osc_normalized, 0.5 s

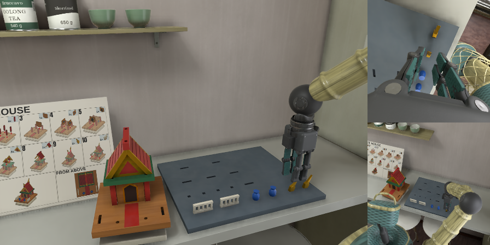R 605 -220 84, 0 0 -100, -100 -5 0, 29. Camera -17 289 535, 90 -23 -36, -25 -97 -2

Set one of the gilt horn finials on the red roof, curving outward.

[-0.002, 0.002, -0.067, 0.000, 0.000, 0.000, 0.49]
